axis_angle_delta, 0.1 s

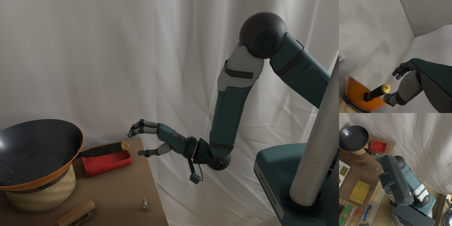R 168 541 1007, 18 93 -33, 12 32 94, 54, tips 15 12 124, 24 82 125, 6 81 125. Base. Camera -425 505 1468, 85 -8 -52, -9 -100 1

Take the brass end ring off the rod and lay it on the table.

position: 0.2 0.4 0.0; rotation: 0.98 -0.20 0.00 0.5; gripper: 5.4; thumb: 0.0 0.0 0.0; index: 0.0 0.1 0.1; middle: 0.0 0.0 0.0
base: 0.0 0.0 0.0
